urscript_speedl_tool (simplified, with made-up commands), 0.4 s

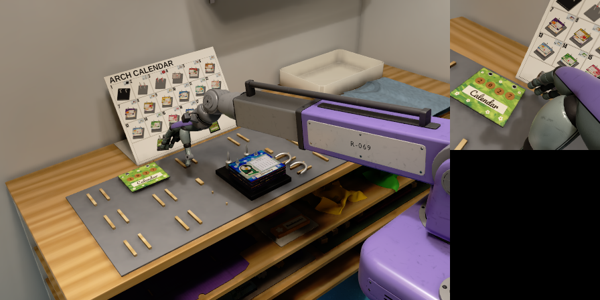R -192 697 1165, -29 93 -22, -64 -2 77, 93, tips 15 -16 119, 22 109 116, 4 111 120, -13 111 116, -29 107 95. Base. Camera 785, -3 51 86, 100 6 0

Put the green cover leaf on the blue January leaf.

speedl(in_tool([0.095, 0.136, 0.109, 0.01, -0.01, 0.02]), a=5)
rq_move(0)
set_thumb([0.000, 0.000, 0.000])
set_index([0.000, 0.000, 0.000])
set_middle([0.000, 0.000, 0.000])
set_ring([0.000, 0.000, 0.000])
set_little([0.000, 0.000, 0.000])
set_base([0.000, 0.000, 0.000])
